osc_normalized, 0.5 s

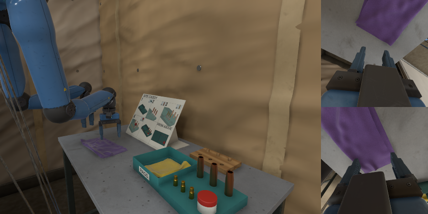R 426 -32 75, 0 -1 -100, 92 -38 0, 80. L 414 200 96, 1 0 -100, -96 -27 -1, 46. Base. Camera -63 -849 399, 72 67 -18, 68 -73 0

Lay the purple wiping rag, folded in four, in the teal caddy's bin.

[-0.037, 0.114, 0.045, 0.008, -0.002, -0.544, -0.71, -0.104, 0.091, 0.086, -0.004, 0.007, 0.569, 0.03, 0.000, 0.000, 0.000]
